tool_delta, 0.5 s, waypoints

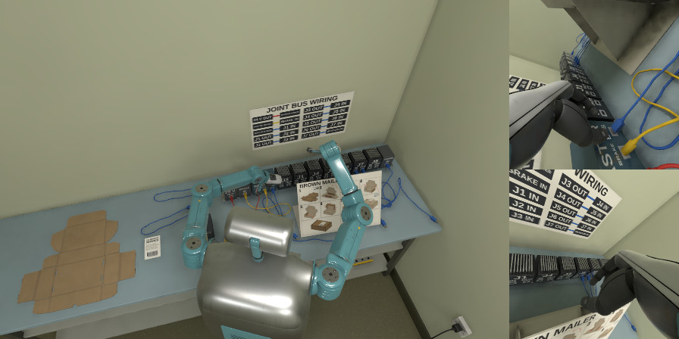R 296 1153 966, -3 100 1, 57 0 82, 14, tips 14 27 124, 16 68 125, 6 44 74. L 32 1388 1014, -8 94 32, -98 -1 -21, 18, tips 15 -24 124, 15 -70 126, 7 -44 74. Base. Camera 1492, -4 78 63, 100 5 0

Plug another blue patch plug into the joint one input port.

R500500500500500500499t499500500i500500500m500500500 L516501555501499500499t500499500i500500500m500500500
